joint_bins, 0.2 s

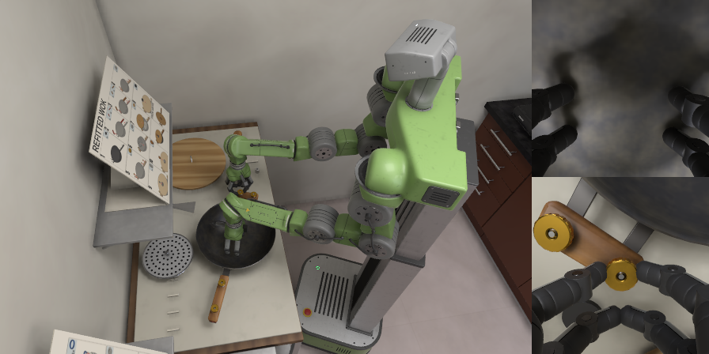R joints -19 5 67 24 39 -118 17, 546 -39 101, 0 0 -100, 75 66 0, 18, tips 19 -16 147, 18 18 147, -18 6 143, -18 -6 143. L joints -4 -20 85 19 31 -101 133, 491 166 31, 1 0 -100, 13 -99 0, 70, tips 18 43 147, 18 -43 147, -18 -43 147, -18 43 147. Torso joints 780. Base. Camera 200 825 1327, 16 -61 -78, -96 -29 2

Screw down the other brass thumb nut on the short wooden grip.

128 118 145 118 126 132 214 7 128 128 128 128 128 128 128 128 128 128 128 128 128 128 129 128 128 128 128 140 128 128 128 128 128 128 128 128 128 128 128 128 127 128 128 128
